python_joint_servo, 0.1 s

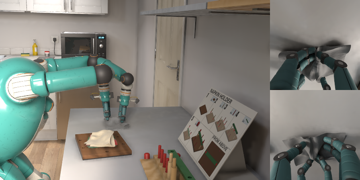R joints 127 29 -87 93 92 -79 6, 466 80 40, 11 -1 -99, 8 100 0, 47, tips 0 -32 146, 12 31 147, -12 31 146. L joints 121 45 -91 82 -75 81 -34, 548 71 19, -10 1 -99, -7 -100 -1, 0, tips 0 12 145, 12 -6 145, -12 -4 147. Torso joints 357. Base. Camera 305 -1546 559, 19 96 -22, 98 -18 3
right.servo_j([2.208, 0.504, -1.526, 1.631, 1.610, -1.380, 0.105])
right.gripper.move(0.047)
right.move_thumb(0.000, -0.032, 0.146)
right.move_index(0.012, 0.031, 0.147)
right.move_middle(-0.012, 0.031, 0.146)
left.servo_j([2.105, 0.790, -1.594, 1.429, -1.317, 1.406, -0.588])
left.gripper.move(0.000)
left.move_thumb(0.000, 0.012, 0.145)
left.move_index(0.012, -0.006, 0.145)
left.move_middle(-0.012, -0.004, 0.147)
torso.move(0.357)
base.move(0.000, 0.000, 0.000)

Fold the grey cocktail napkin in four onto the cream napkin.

right.servo_j([2.197, 0.504, -1.522, 1.600, 1.625, -1.384, 0.070])
right.gripper.move(0.048)
right.move_thumb(0.000, -0.033, 0.146)
right.move_index(0.012, 0.032, 0.147)
right.move_middle(-0.012, 0.032, 0.146)
left.servo_j([2.095, 0.755, -1.584, 1.340, -1.263, 1.464, -0.647])
left.move_thumb(0.000, -0.001, 0.139)
left.move_index(0.012, 0.003, 0.141)
left.move_middle(-0.012, 0.007, 0.141)
